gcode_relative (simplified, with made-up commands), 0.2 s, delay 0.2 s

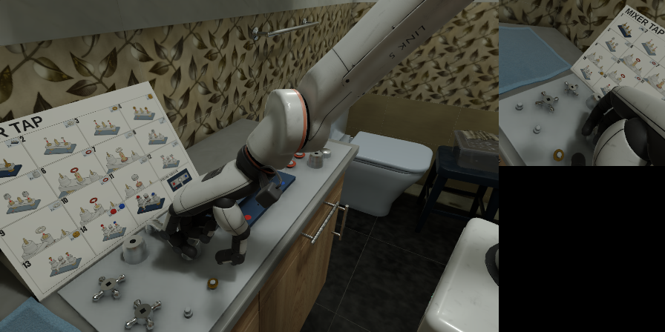R 498 316 47, -5 9 -99, 86 51 1, 18, tips 24 39 155, 24 94 156, 9 61 105, -14 57 94, -30 56 85. Base. Camera 192 515 453, 60 -61 -52, -72 -69 -2

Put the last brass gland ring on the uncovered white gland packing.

G91 G1 X-3.2 Y1.8 Z-4.8 A0.2 B-0.2 C-0.4 S17.6
